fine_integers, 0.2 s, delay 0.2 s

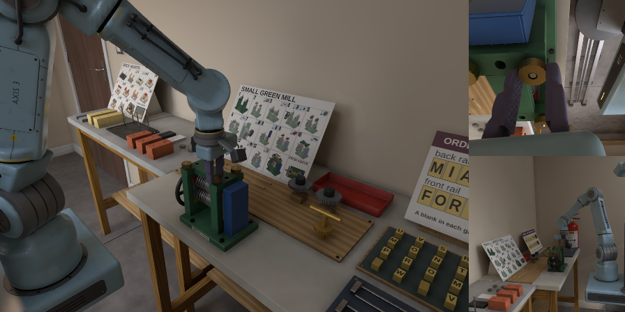R 390 -202 1033, 0 1 -100, -98 -17 0, 25. Base. Camera 0 -670 1369, 64 64 -42, 71 -71 -1
38980,-20188,103312,-24040,20167,66,2488,0,0,0

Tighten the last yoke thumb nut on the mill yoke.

39240,-19287,103305,-13696,28302,153,1518,7,4,0
